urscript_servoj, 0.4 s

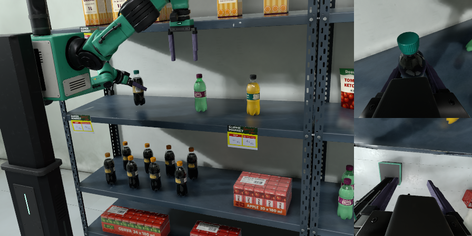R joints 33 121 -14 117 123 -97 17, 323 -417 1163, 1 0 -100, -1 -100 0, 80. L joints 36 15 -57 92 2 -52 43, 616 -32 966, 78 -33 -53, -39 -92 0, 56. Torso joints 800. Camera -878 -943 1348, 86 41 -31, 41 -91 -8
servoj([0.5774, 2.1121, -0.2366, 2.0345, 2.1549, -1.6897, 0.2938]) # right
rq_move(0) # right
servoj([0.6241, 0.2629, -0.9958, 1.6015, 0.0323, -0.9114, 0.7516]) # left
rq_move(78) # left
set_torso([0.800])

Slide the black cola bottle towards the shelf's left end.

servoj([0.6557, 2.1258, -0.4611, 2.1079, 1.9945, -1.3865, 0.4024]) # right
servoj([0.5435, 0.5251, -0.9261, 1.8150, 0.1501, -0.8690, 0.7136]) # left
rq_move(92) # left
